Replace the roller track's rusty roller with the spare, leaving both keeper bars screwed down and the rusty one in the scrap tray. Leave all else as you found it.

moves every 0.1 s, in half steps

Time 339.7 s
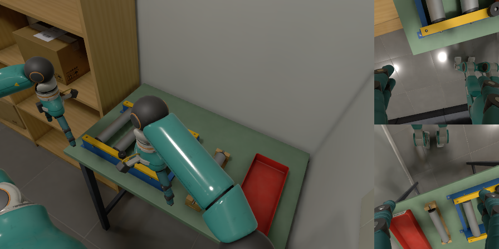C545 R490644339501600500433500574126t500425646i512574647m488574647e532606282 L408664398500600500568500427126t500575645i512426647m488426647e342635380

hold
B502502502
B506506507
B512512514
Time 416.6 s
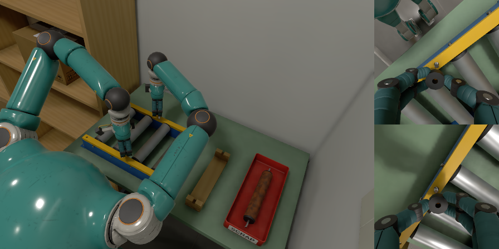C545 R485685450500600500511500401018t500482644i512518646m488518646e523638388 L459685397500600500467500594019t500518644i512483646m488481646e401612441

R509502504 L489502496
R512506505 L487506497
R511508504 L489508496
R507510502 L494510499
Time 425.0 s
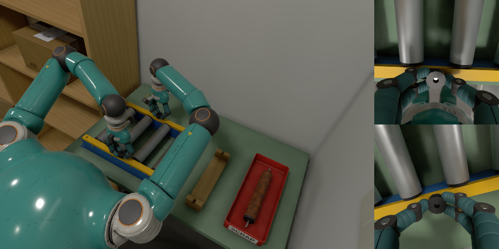C545 R487690450501600501425500567018t500481645i512515645m488516646e524635385 L457691396501600499587499451019t500519645i512482646m488484646e404629450

R502498500500620500500e495484497 L500498502500620500500
R502498500500620500500 L500498502500618500500
R502498500500618500500e495482495 L502498501502618500500e510526506
R502498500502618500500t500523490i500484494m500482493 L502498501500618500500
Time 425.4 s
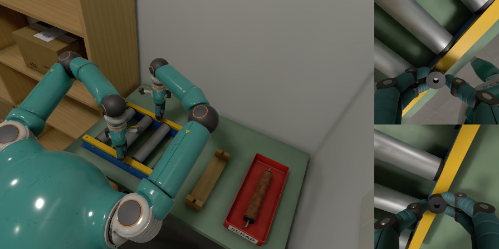C545 R487691450501600500516499599018t500481645i512516645m488516646e523631385 L456691396500600500505500400019t500519645i512482646m488484646e406636451

R502498500502618500500e493482496 L502498501500618498500e510528506
R502498500500618502500t500522490 L504498501500618498500
R502498500500618502500m500483493e491478496 L504498499500618500500
R502498500500618500500 L506498499500618500500
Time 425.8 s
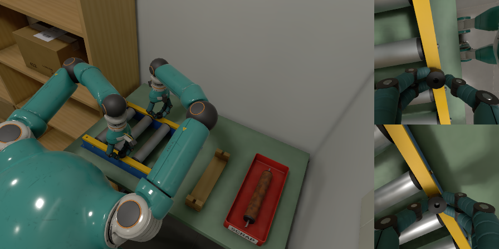C545 R487691450501600501587499549018t500481645i512516646m488516646e522627384 L456691396500600499426499433019t500519645i512482646m488484646e409643452

R502498500500618500500 L506498499500618500500e513526501
R502498500500618502500 L505496497500616500500
R502498500502614501500t500516493i500488495m500488495e489480496 L505498497500614500500t500482493i500513495m500511496e504500499
R502498500502598500500t500506498i500496499m500496499 L503498497500598500500t500494498i500505499m500504499e496488501
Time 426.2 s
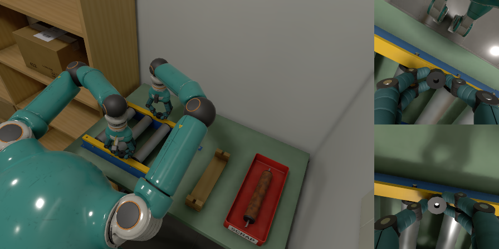C545 R487691450501600501594499466019t500480645i512516646m488517646e519623383 L456691396500600500401499512020t500520645i512482646m488484646e410647452

R501498498500570500500t500499500i500501500m500501500 L503496495500570498500t500501500i500499500m500499500
R500498500500514500500t500499500i500502500m500502500 L503498495498514500500t500502500i500498500m500498500
R500498500500456500500t500498500i500504500m500503500 L503498497498456500500t500502500i500497500m500497500
R500498498500414500500t500497500i500504500m500504500e509512502 L501498498500414500500t500502499i500495500m500496500
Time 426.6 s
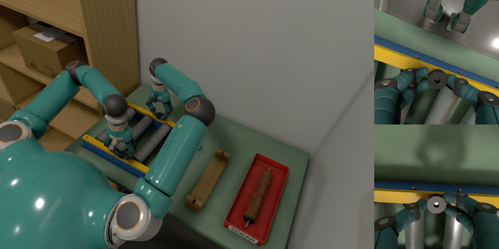C545 R488690450501600501595499469025t500477645i512519646m488519646e519623383 L457690396500600500400500508027t500524646i512480646m488481646e410646452

R501498498500392500500t500494500i500508500m500508500 L500498498500392500500t500504499i500494500m500493500e489466496
R501500498498384499500t500494500 L500498500500384500500t500504499
R500500500498382499500t500497500m500504500 L500500502500382500500t500503500i500497500m500495500
R498502500500382500500e507516504 L499500502500382500500e487470497
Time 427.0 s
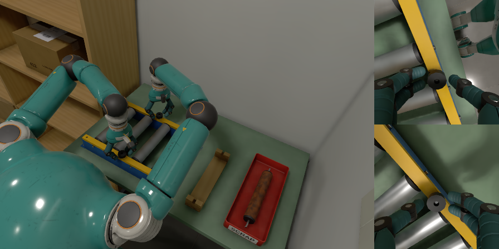C545 R488690449502600500590499544037t500471645i512525646m488526646e521627384 L457690396500600499422499437036t500528645i512475646m488475646e408640452

R500500500500382500500t500501500 L498500500500382500500
R500500500500382500500 L500500498500382500500
R500500500500382500500e505516505 L500500500500382500500e490466492
R502500500500382498500 L500500502500382498500
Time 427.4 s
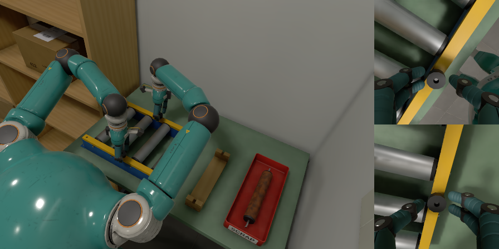C545 R488690450501600501511499599036t500472645i512526646m488526646e523631385 L457690396501600499511499401037t500528645i512474646m488474646e405633450

R500500500500382498500 L500500500500382498500
R500502500498382499500e503514503 L500500500500382500500e491468490
R500500500498382500500 L500500500500380500500
R500500500500382500500 L500500500500382500500e492464485
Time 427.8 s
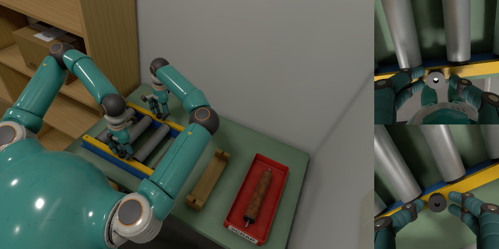C545 R488690449501600500430500572036t500472645i512526646m488526646e524634385 L457690396501600500584499446037t500528645i512474646m488474646e403626448

R500502500500382500500 L498500500500382500500
R500500500500380498500e502510501 L500498500500380500500
R500500500500382498500 L500500500500382500500
R498498500500382500500e500508502 L500500500500382500500e493464481
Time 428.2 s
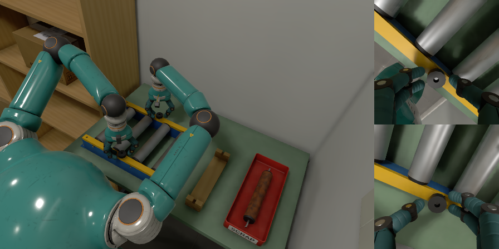C545 R488690450501600501400501491036t500472645i512526646m488526646e525637386 L457690396501600500595499532037t500528645i512474646m488474646e402619445

R500502500500382500500 L500500500500382500500
R500500500500380498500 L500498500500382500500
R500500500500382498500e500508502 L500500500500382500500e494464477
R500500500500384500500 L500502500500382500500
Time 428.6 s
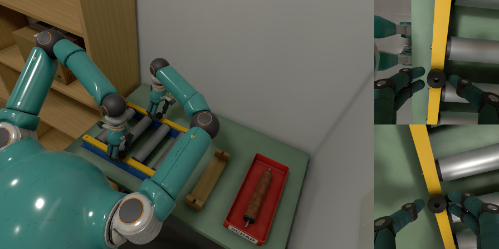C545 R488690450501600501445501416036t500472645i512526646m488526646e525639386 L457690396501600501535499594037t500528645i512474646m488474646e400611440

R500500498498384500500t500504500i500497500m500497500 L500500500500384500500t500497500i500504500m500503500
R500502500498402499500t500511500i500490500m500490500e499506502 L500500500500402500500t500489500i500510500m500510500e499494496
R500502502500424500500t500509498i500494499m500494499 L500502500500424500500t500492498i500506499m500506499e503518514
R500502500500458500500t500520492i500486495m500485495 L500502502500458500500t500499500i500502500m500501500
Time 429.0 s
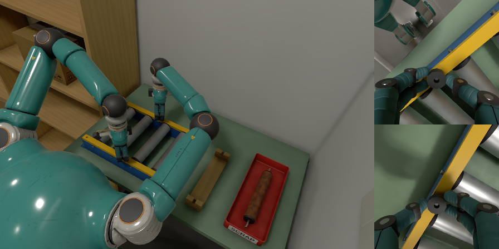C545 R488690450501600500508500400023t500479645i512519645m488519646e525641387 L457691396500600501470499595024t500521645i512481646m488480646e401609439

R498502499500486500500t500530484i500479491m500479491 L500500500m500503501
Rt500531482i500479491m500477490 L500498498500498500500
Rt500533482i500478491m500475489
R499498496500506500500 L500500500500506500500t500490497i500508498m500506497
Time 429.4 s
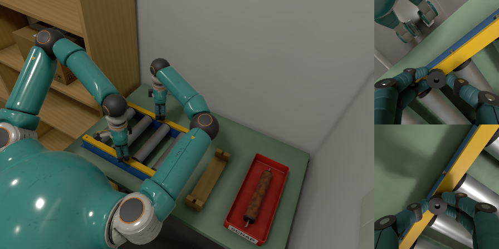C545 R488691450501600500511500401018t500481644i512515644m488517645e525642387 L457690396500600500468500595025t500523645i512480646m488482647e400609439

R499498496500530500500 L500500498500530500500t500476490i500519493m500517492
R499498496500560500500 L500500498500560500500t500474488i500521492m500519491
R499498496500590500500e501490496 L500500498500590500500t500477489i500519492m500517493
R497498497500610500500 L500498498500608500500t500475488i500520492m500518493
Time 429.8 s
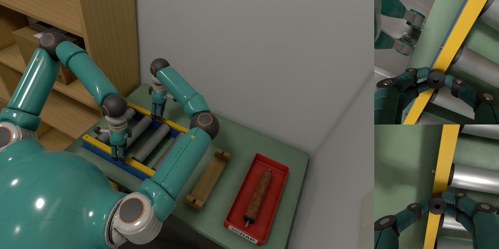C545 R488691450501600500461501408018t500481644i512515644m488517645e525641387 L457691396500600501519499598018t500519644i512483646m488485645e401613442

R497498497500620500500e501486494 L500498498500616500500
R498498499500622502500 L500498498500618500500t500474487i500521491m500519492
R498498499502622500500 L500500498500620500500
R498498499502620500500e497484497 L500500498500620500500e504530516
